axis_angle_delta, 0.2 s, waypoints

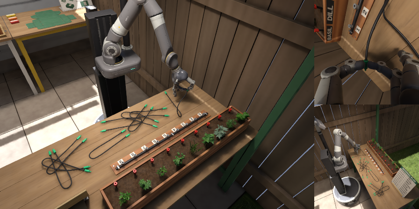R 461 373 950, 38 38 -84, -69 -49 -53, 4, tips 0 -16 159, 30 95 176, 0 11 161, -30 95 176. Base. Camera 1258 -405 1873, -59 39 -70, 52 85 4

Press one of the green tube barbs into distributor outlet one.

position: 6.3 0.8 -1.0; rotation: -0.90 -0.37 0.22 21.6; gripper: 0.0; thumb: 0.0 1.7 -1.2; index: 0.0 0.1 -0.1; middle: 0.0 -2.7 -2.0; ring: 0.0 0.0 0.0
base: 0.0 0.0 0.1
